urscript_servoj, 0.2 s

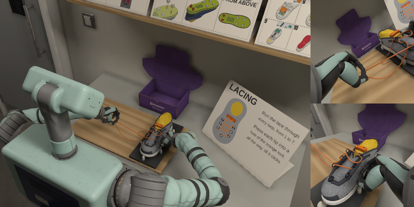R joints 45 38 -58 84 81 -40 52, 496 -33 66, -25 61 -75, 96 27 -10, 0, tips 15 33 90, 16 45 91, 6 37 57. L joints 27 53 -40 120 44 -74 88, 463 186 122, 15 -24 -96, -99 -3 -14, 0, tips 15 -34 91, 16 -43 93, 5 -38 52. Torso joints 358. Base. Camera -366 -492 1150, 66 37 -65, 49 -87 0
servoj([0.7896, 0.6554, -1.0083, 1.4724, 1.4188, -0.6944, 0.9146]) # right
rq_move(255) # right
set_thumb([0.015, 0.033, 0.090]) # right
set_index([0.016, 0.045, 0.091]) # right
set_middle([0.006, 0.037, 0.057]) # right
servoj([0.4657, 0.9272, -0.6900, 2.0942, 0.7708, -1.2861, 1.5289]) # left
rq_move(255) # left
set_thumb([0.015, -0.034, 0.091]) # left
set_index([0.016, -0.043, 0.093]) # left
set_middle([0.005, -0.038, 0.052]) # left
set_torso([0.358])
set_base([0.000, 0.000, 0.0000])

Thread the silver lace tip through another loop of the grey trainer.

servoj([0.7902, 0.6543, -1.0088, 1.4715, 1.4175, -0.6950, 0.9163]) # right
set_thumb([0.016, 0.039, 0.087]) # right
set_index([0.017, 0.039, 0.088]) # right
set_middle([0.006, 0.037, 0.055]) # right
servoj([0.4655, 0.9279, -0.6896, 2.0940, 0.7711, -1.2850, 1.5283]) # left
rq_move(254) # left
set_thumb([0.016, -0.042, 0.086]) # left
set_index([0.018, -0.035, 0.087]) # left
set_middle([0.005, -0.038, 0.053]) # left
set_base([0.000, 0.000, 0.0002])
